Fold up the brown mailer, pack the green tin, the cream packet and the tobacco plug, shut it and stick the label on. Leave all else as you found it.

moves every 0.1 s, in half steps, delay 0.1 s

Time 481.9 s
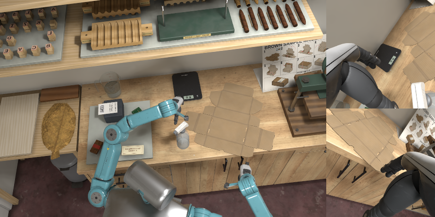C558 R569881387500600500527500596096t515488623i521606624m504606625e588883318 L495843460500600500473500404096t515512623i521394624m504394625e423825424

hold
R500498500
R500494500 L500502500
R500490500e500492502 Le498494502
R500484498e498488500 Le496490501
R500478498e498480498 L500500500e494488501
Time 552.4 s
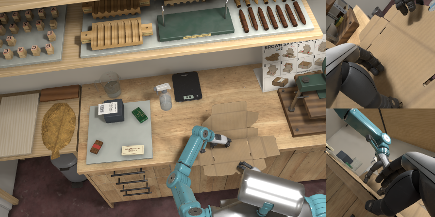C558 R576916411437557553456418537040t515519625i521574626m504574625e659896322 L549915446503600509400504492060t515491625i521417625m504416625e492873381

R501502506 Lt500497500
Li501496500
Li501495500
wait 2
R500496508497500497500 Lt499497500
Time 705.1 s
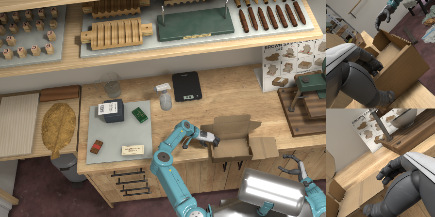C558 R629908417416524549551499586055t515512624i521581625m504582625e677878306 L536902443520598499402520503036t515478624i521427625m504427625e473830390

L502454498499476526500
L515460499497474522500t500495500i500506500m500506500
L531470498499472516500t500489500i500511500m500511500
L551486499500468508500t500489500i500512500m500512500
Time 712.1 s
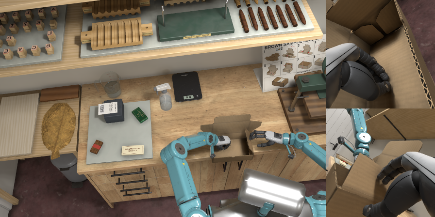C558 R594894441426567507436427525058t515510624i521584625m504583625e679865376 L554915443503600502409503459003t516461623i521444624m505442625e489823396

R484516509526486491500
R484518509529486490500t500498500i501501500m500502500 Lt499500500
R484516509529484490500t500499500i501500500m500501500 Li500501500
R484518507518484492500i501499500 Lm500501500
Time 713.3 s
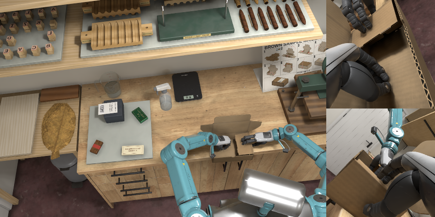C558 R588904443446584503416446494054t516515624i521583625m504583625e669861388 L554915443503600502409504459003t516462622i521444624m505443624e489823396

R493510503497498467500t500505500i500495500m500496500 Lm500499500
R497510503496498469500i500495500m500496500 Lt499501501
R499512504495498476500t500504499i500495500m500496500 Lt499502501
R501512504496498481500t500504499i500495500m500496500
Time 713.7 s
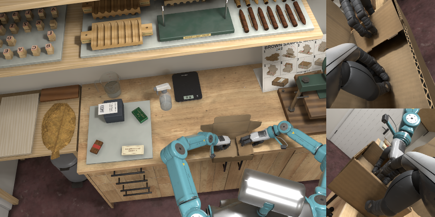C558 R587906443467595500406467494043t516520624i521578625m504579625e668854393 L554915443503600502409503459003t516461623i521443624m505442625e489823396

R501512504496498481500t500504500m500496500
R503508505497498483500t500503500i500496500m500496500
R505508503498500489500t500503500i500496500m500496500
R507508504500500492500t500503499i500495499m500496499
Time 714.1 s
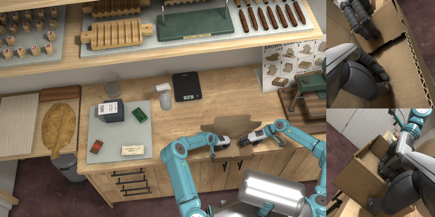C558 R588908443478598498403478494035t516525624i521575625m504575625e666851396 L554915443503600502409503459003t516461623i521443624m505442625e489823396

R507508504500500492500t500503499
R507506504501500496500t500503500i500496500m500496500
R509504504499500504500t500503500i500496500m500497500
R511504504498500508500t500504500i500495500m500496500
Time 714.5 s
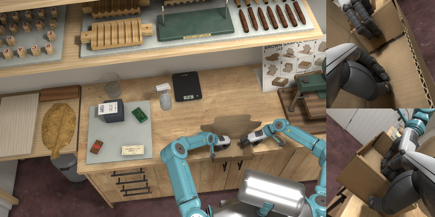C558 R590909443480598498402480494029t516528623i521572625m504572625e666851396 L554915443503600502409503459003t516461623i521443624m505442625e489823396

R511504504500500508500t500506499i500493499m500495499
R509502504501500506500t500506499i500493499m500494499 Lt499501500
R505500503499500504500t500507498i499492498m500494499
Rt500506498i499491498m500494499 Lt499501501
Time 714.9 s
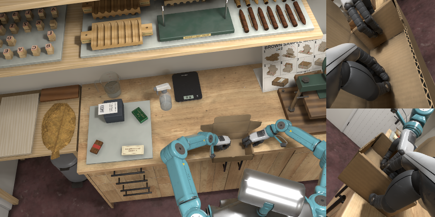C558 R591909443476597498403476494021t516534623i521570625m504570625e667852394 L554915443503600502409504459003t516461622i521443624m505442624e489823396

Rt500506499i500491498m500494499 Lt499500501i500501500m500501500
Rt500506498i500491498m500494498 Lt499499500i500502500
R503500505t501508498i500490498m500493498
Rt501509497i499489497 Lt499501500i500501500
R503498505t501510497i499488497m501492498 L497524495t499501501
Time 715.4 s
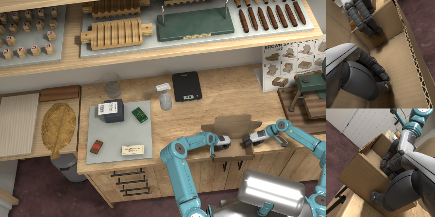C558 R591909443476597498403476493017t516536622i521568625m504568625e667852394 L554915443504600502409504459002t517460622i521444624m505443624e489824396

R505498505t501511496 Lt499502501m500499500
Rt501513495i500487496m501491497 Li500499500
R505498505t501514495i500486496m500491497 Lt499503501
R505496503t501514495
Rt501515495i499485496 Lt499503501
Rt501516494m500490497 Lt499501501i500501500
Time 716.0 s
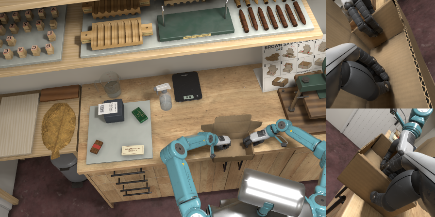C558 R591909443476597498403476494016t516537622i520567625m504567626e667852394 L554915443504600502409504459002t517459622i521443624m505442624e489824396

Rt502517493i499484495m500490496 Lt499500501i500502500m500501500
hold
Rt502519492i500482494m501489496
Lt499503501i500501500m500499501
R505496505500500502500 Li500500501
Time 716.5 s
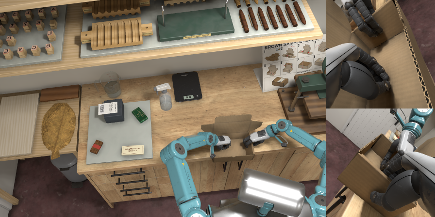C558 R591909443476597498403476493015t516537622i521567625m504567626e667852394 L554915443504600502409504459001t517459623i521443625m505443625e489823396

R505496505500500508500 Lt499504501i500499500
R507494506499502512500 Lt499504501
R507492506499502514500 Lt499504501
R507492506499500516500 Lt498505502
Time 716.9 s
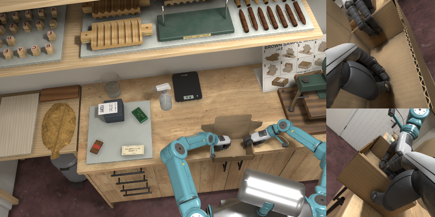C558 R592909443470595497405470494014t516537622i521566625m504566626e668854393 L554915443504600502409504459002t517459622i521443624m505443625e489824396

R505490505501500516500 Lt498504502
R503488505501502515500t502520492i499483494m500489496 Lt499503501
R503488505500502510500
Rt502520492 Lt499504501
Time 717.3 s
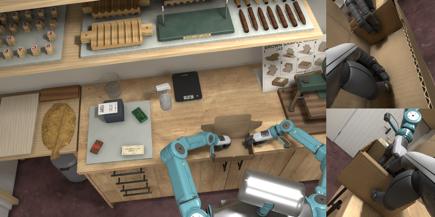C558 R592908443462592498408462494005t516540622i521560624m504560624e669856391 L554915443504600502409504459002t517459622i521443624m505443625e489823396

hold
Rt502520491i500487495m500492497
Lt499502501i500500501
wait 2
Lt499502501
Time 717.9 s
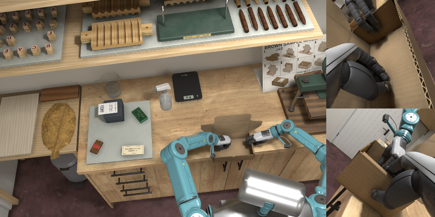C558 R592908444461592498408461494005t516540622i521560624m503560625e668856391 L554915443504600502409505459002t517460623i521444624m505443625e489824396

Rt502521490i499486495 Lt499503501
R500496502500500498500 Lt499504501i500498500
R498498502500500492500
R497500503501500488500 Li500498501
R495500503501500486500
R496500501501500486500 L495514495m500499501
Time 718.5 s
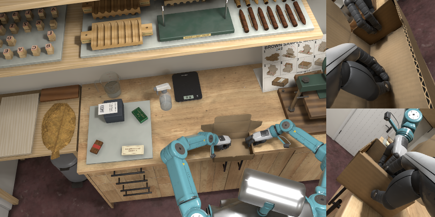C558 R592908444467595498406467494004t516540622i521559624m503560624e668854393 L554915443504600502409504459002t517460622i521443624m505443625e489824396

R496500501499500485500t503523490i499487495m501491497 L493498492t498506502i500497501m500497501
R498500502500500490500 L496470491t499507502i500495501m500496501
L498434489t499506501
L500410490
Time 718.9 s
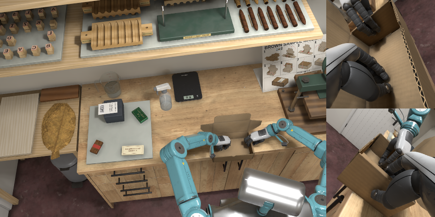C558 R591908444475597498403475494004t516540622i521559624m504559625e668852394 L554911442503600501409504459011t515466624i521440625m505439626e488817396

L501404488
R498502502 L504422491506504501500
R491502506 L508446493514510501500
R479500512500498500500 L511464496520514502500
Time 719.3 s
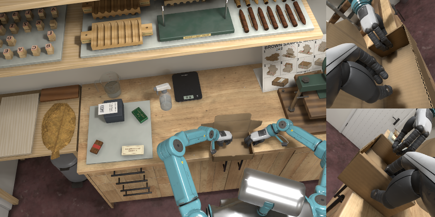C558 R591908444475597498403475494004t516540623i521559624m504559625e667852395 L554892440503600507407505462014t515468624i521439626m505439626e487802392

R469500520 L512468501524516503500
R462500527500498500500 L518472502524518503500
R459500530 L526476501522518503500
R457500530500498500500 L536484504515518505500
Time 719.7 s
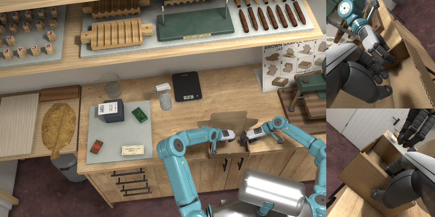C558 R584908449475597498403475493004t516540623i521559624m504559625e658853399 L557886441502598521404508474014t515468624i521439626m505439626e489797391

R457500530 L545496508509516508500
R459500528500498500500 L551506511504514509500
R461500529500498498500 L552510513502514509500
R466502524500498498500 L548514512503514507500
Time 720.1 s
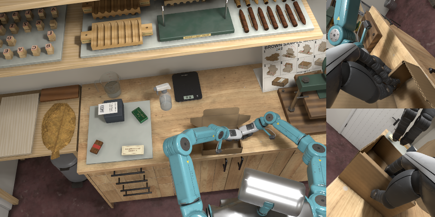C558 R576908455475597497404475491004t516540623i521559624m504559625e644852403 L567886443500596527401504485014t515468624i521439626m505439626e498799393

R476502515 L545518512503514507500
R488502508 L532524511503510505500
L518532510
Rt501523489 L504530509
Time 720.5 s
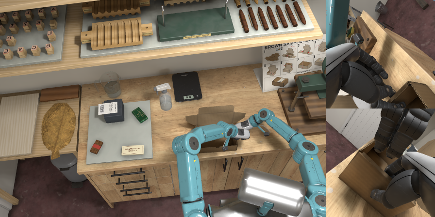C558 R572908458476597497403476490004t516540623i521559624m504559625e639852405 L575891446498596529400500494014t515468624i521439626m505439626e505805396

L499522506
L499512504
hold
hold
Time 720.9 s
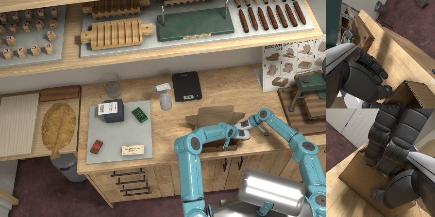C558 R571908458476597497403476491004t516540623i521559624m504559625e639852405 L575894446498596529400500494014t515468624i521439626m505439626e505807397

hold
Rt501518492i500490497m500493497 L498500500
Rt500515494i500492498m500494497 L496502499
Rt500512495i500494498m500495497 L496504499
Rt499511496i500494498m501495498 L496504499
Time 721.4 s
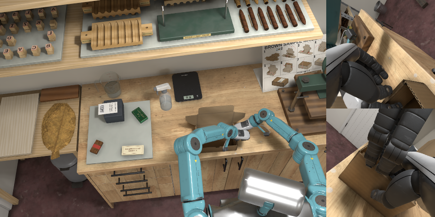C558 R572908458476597497403476491004t516540623i521560625m504559625e639852405 L575894446498596529400500494014t515468624i521439626m505439626e505808397

Rt499510496i500495498
Rt499509497i500496499m501496499
Rm500496498
Ri500496499
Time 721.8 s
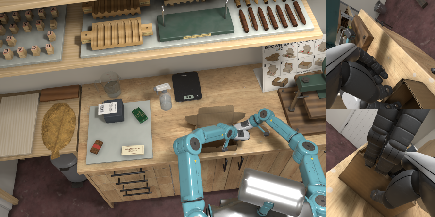C558 R572908458476597497403476491005t516540623i521560625m504560625e639852405 L574894446498596529400500494014t515468624i521439626m505439626e504808397

Rm500495498
L500504500
L500510500
L500512500
L500510502
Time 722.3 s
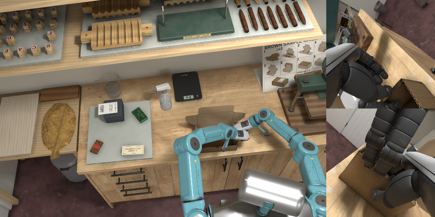C558 R572908458476597497403476491005t516540623i521560625m504560625e639852405 L574896446498596529400500494014t515468624i521439626m505439626e505809397

L498510502
L498512500
L498514500
L498518500t500501501
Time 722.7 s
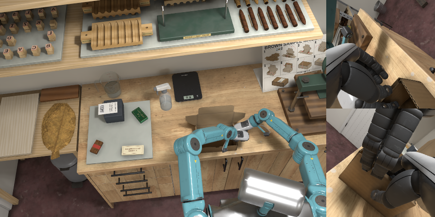C558 R572908458476597497403476491005t516540623i521560625m504560625e639852405 L574897446498596529400500493013t515467624i521439626m505439626e505809397

L498520502t501502501
R498500502
hold
Lt502503502
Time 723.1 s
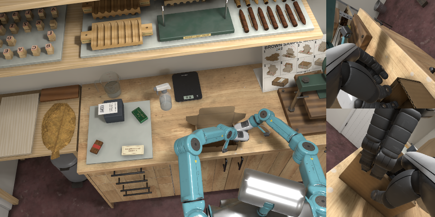C558 R572908458476597497403476491005t515540623i521560625m504559625e638852405 L574897446498596530400500493013t514467624i521439626m505439626e505809397

hold
Lt502503502
hold
Rt501512496i500494499 L498516502t502504501
Rt502520491i499489496m500492496 L498506502
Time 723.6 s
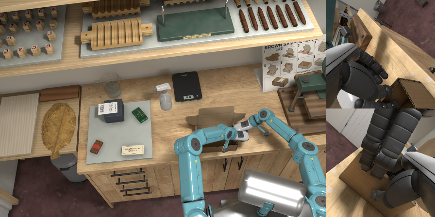C558 R572908458476597497403476491005t515540623i521560625m504560625e638852405 L574897446498596530400500493013t515467625i521439626m505439626e505809397

Rt502518492m500493497 L498492500e492496498
Rt500506498i500497499m500497499 L497468495e485478493
Rt500498500i500501500m500501500 L494448491498498500500e480464488
R500492500t500498500i500502500 L468452487491490496500t499499499e462470488
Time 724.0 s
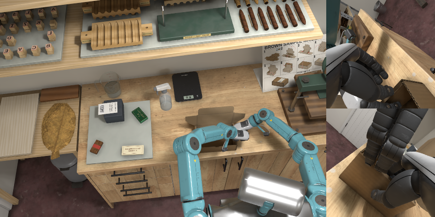C558 R571908458476597497403476491006t516540623i521561625m504560625e639852405 L573891445498596529400500493017t516471625i521439626m505439626e503805396

R502486500t500497500i500502500m500502500 L437470489480482490500t499498499e432488485
R500478502t500497500i500502500m500502500 L420480491476478487500e420498483
R500470498t499492501i500505500m501506500 L419484489474476488500e419504479
R505444487t499486501i500511500m500511500 L419484487474476488500e423504476
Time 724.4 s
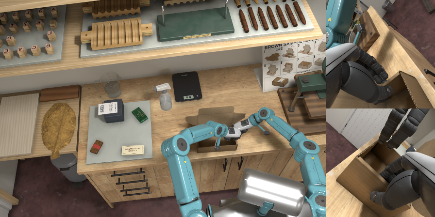C558 R571904458476597497403476491014t515535623i521564625m504564625e641850405 L559886443502599514403505478015t515469625i521439626m505439626e487803392

R514426470t500495501i500502500m500502500 L417486484476478489500t500502500i500497500m500497500e423504469
R539430461498510498500t500493501i500504500m500503500 L412488479485484493500t500507500i500492500m500492500
R561450452497522493500t500492500i500504500m500505500 L405488476494490499500t500513500i500487500m500487500
R576464449498528491500t500492500 L402490471498494502500t500516500i500484500m500484500
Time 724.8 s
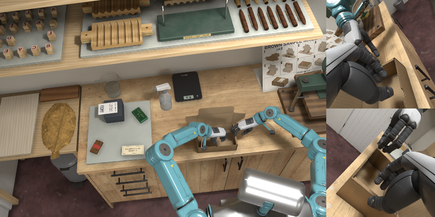C558 R579890450479598499402479498031t515524624i521571625m504570625e659842402 L540883438507600503407507465029t515475625i521431626m505431626e471803385

R581468448498526491500 L402490471498496500500t500518500i500482500m500482500e420510442
R580472450498526491500 L402492471498496500500t500514500i500486500m500486500e414532435
R580472452498526491500 L400492471500496500500e417542429
R582472450498528491500 L400492471500496502500e424546425
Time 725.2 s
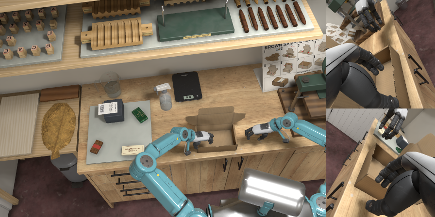C558 R596884440485599502403485518040t515520624i521574626m504574625e680835390 L519881432507600503408508462065t515493625i521413626m504413626e454807371

R582472450496528491500 L400492471500496502500
R577476453496524491500 L400494471500496502500
R568478459498522491500 L402492471500496500500e458530430
R551484470497516493500 L401492473498496500500
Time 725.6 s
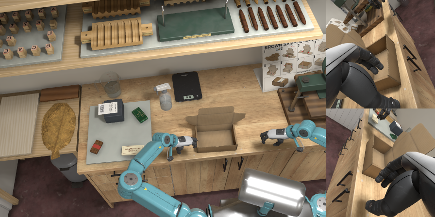C558 R614878429492600503408492538040t515520624i521574626m504574625e693829375 L496879425507600504409508459067t515494625i521412626m504412626e442815355

R533490480497510497500 L400492471498494502500
R514494491498504498500 L400492471
R504498499 L402492471500496500500
L405492474500496500500
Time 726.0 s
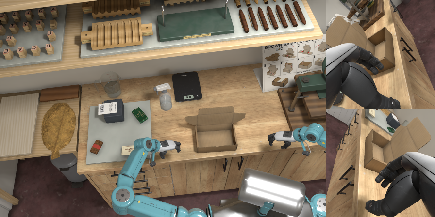C558 R617877427494600503409493541040t515520624i521574626m504574625e696828371 L477877419507600503410508456067t515494625i521412626m504412626e437819342

L415492476500496502500
L436494482500496502500
L459496489
R500500500 L480500496
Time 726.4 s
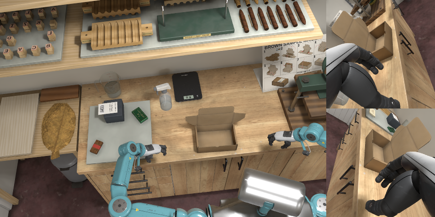C558 R617877427494600502409493541040t515520624i521574626m504574625e696828371 L463876415506600504412507454067t515494625i521412626m504412626e435822335

hold
hold
L502500500
hold
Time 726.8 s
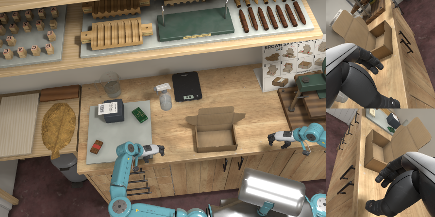C558 R617877427494600502409493541040t515520624i521574626m504574625e696828371 L462876415506600504412507454067t515494625i521412626m504412626e435822335

hold
R494498499501500504500
R484492497502496511500
R475484495503492515500
R465478493504490521500
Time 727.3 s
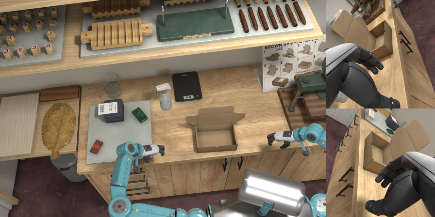C558 R615876427489599503409489539040t515520624i521574626m504574625e696828371 L462876415506600504412507454067t515494625i521412626m504412626e435822335

R457470493506488528500e498516502
R452460494509488535500e500518498
R450450495512490539500e501520496
R449438501515494544500
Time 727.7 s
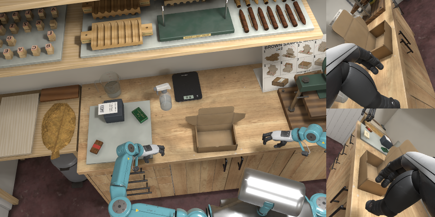C558 R605868426468594507410467530040t515520624i521574626m504575625e696831370 L462876415506600504412507454067t515494625i521412626m504412626e435822335

R454430507516498548500
R462424516516506550500
R474420527518514551500
R488420536518522549500
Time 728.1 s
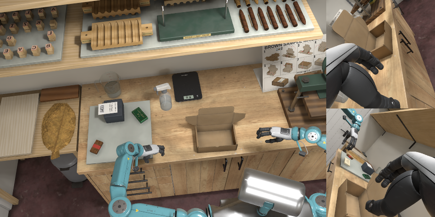C558 R594852429438577518428436525040t515520624i521574626m504575625e696836369 L462876415506600504412507454067t515494625i521412626m504412626e435822335

R506424548515530546500e500528490
R522436558510538541500e503526486
R541454566503546533500e501528486
R555476569497552524500e501530484
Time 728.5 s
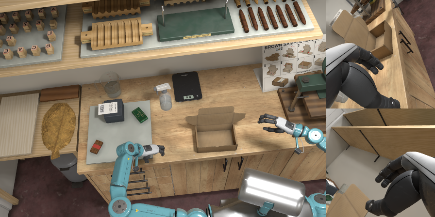C558 R596837440425552540458415532040t515520624i521574626m504575625e696841367 L462876415506600504412507454067t515494625i521412626m504412626e435822335

R565496567488554516500e499534484
R573520560479554510500e498538481
R577546551469550504500e494544480
R578568535459544500500e493548476
